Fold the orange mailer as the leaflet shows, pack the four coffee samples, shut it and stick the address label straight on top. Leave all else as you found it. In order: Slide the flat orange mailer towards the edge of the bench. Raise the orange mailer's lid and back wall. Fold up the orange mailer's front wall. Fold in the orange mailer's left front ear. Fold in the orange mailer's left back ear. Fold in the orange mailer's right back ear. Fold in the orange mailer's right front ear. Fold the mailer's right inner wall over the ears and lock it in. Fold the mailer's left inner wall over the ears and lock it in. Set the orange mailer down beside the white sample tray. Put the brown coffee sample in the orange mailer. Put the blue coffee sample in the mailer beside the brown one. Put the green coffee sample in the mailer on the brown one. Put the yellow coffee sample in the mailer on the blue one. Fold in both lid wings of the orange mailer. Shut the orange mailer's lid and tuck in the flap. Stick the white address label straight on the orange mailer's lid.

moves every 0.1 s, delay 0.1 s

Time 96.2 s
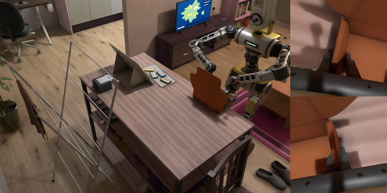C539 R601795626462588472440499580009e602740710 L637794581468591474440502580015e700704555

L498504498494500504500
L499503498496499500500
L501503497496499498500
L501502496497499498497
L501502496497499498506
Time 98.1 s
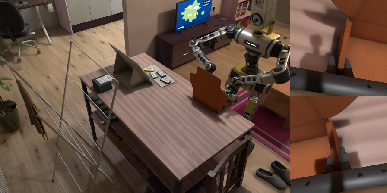C539 R601795626462588472440500580009e602740710 L638796580464588469440503580010e701708555

L502521495490498492500e481515512
L502522495490497492509e483519511
L502523495492497495509e487520509
L502524496493496496509
L501523496494496497510
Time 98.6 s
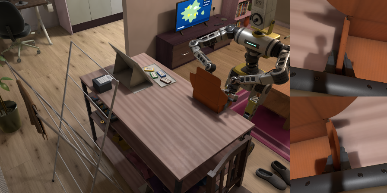C539 R601795626462588472440500580009e602740710 L638796580468588466442510581014e699710556

R498502499500500500500 L498502499500500500500
hold
hold
hold
L500503499498499500497
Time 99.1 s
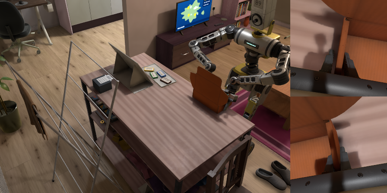C539 R601795626463588472440500580009e601740710 L638796580468589468443509581024e700710555

L500503499499500500496
hold
L500502499500499502500
L499502499504496506500
L499502499505496508500
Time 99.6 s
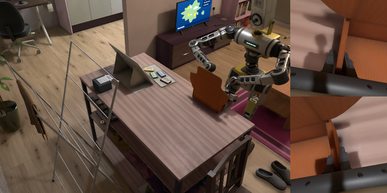C539 R601795626463588472440500580009e601740710 L638796580468589467442509581020e700710555

L500502499
hold
hold
L500497499
L499492500500500500488
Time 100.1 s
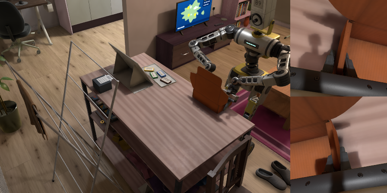C539 R601795626463588472440500580009e601740710 L637795580463588470439501579020e703711554

L498493500500500501500
hold
L499499499
hold
L499500499500500500497
hold
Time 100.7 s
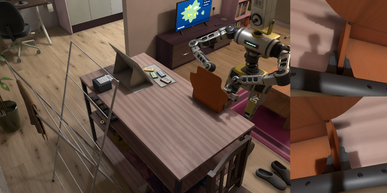C539 R601795626463588472440500580009e601740711 L637793580463588471439501579009e704710553

hold
R500488500 L500486500e500489499
R500473500e498495499 L500472500e503480499
R500463500e493486497 L501462501e505476497
R503460500501500500500 L503458502500499500500e509476498
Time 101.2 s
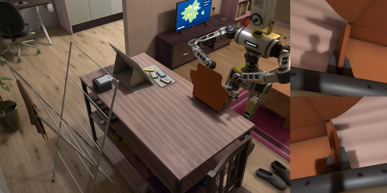C539 R601786626463588471440500580009e600736711 L637783580463588471439501579009e706703553

R504457500 L504455502e510475499
R506457501 L505456502e512475499
R506457501 L505456503e512476500
R506457501 L506457503e514476500
R507458501 L506457503
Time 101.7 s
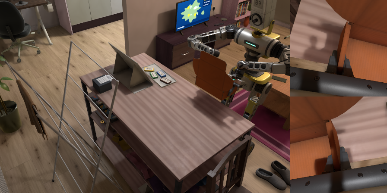C539 R603762627463588471439500579009e597726708 L640760581463588470439501579009e713689552

R507459501 L506458503
R505465500 L505465503
R504474500 L503474502
R502487499 L501485502
R501496499
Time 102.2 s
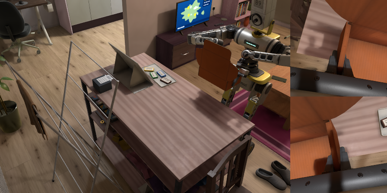C539 R606746627463588471439500579009e595720704 L643744581463588470439501579009e717683553

hold
hold
B500500499
B500500494
B500500486
B500500479
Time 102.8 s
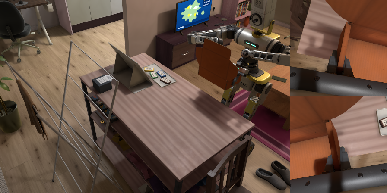C539 R605746629463588472441500581009e596719706 L641743583463588471440501580009e715682553

R500501500 B500500473
B500500466
B500500459
B500500453
R500501500 L499500502 B500500447
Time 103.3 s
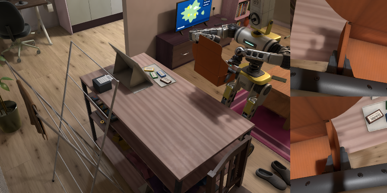C539 R601746642460588477451500587009e600719718 L631743592460588476450501587009e703682553

B500500442
B500500437
B500500433
B500500429
R500501500 L499500502 B500500426
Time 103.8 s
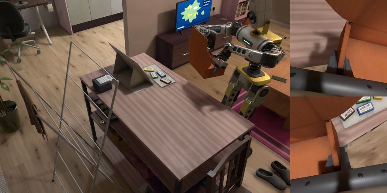C539 R597746673455589488475500597009e617719748 L613743616455588487475501597009e670682560

B500500422
B500500420
R500501499501501500500 B500500418
B500500417
B500500417
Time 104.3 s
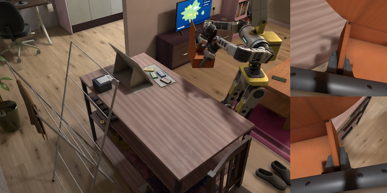C539 R602746705453589501503500600009e639719769 L601743646453588500503501600009e644682574

B500500417
B500500417
B500500419
B500500421
B500500423
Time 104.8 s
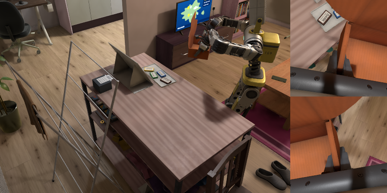C539 R617746738456589515534500594009e673719787 L599743682455588515533501594009e617682601

B500500426
B500500430
B500500434
B500500438
B500500443
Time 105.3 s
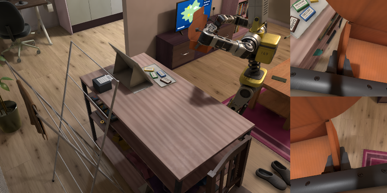C539 R639746761462589527558500582009e706719794 L606743712461588526558501582009e601682629

R499501499 B500500449
L500500500 B500500455
B500500461
B500500467
R499501499 B500500474
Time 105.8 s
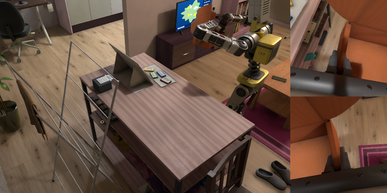C539 R655746773467588533571500570009e729719793 L614743731466588533571501570009e595682651

B500500481
B500500488
R498501499 L500499499
B502500499
B507500500
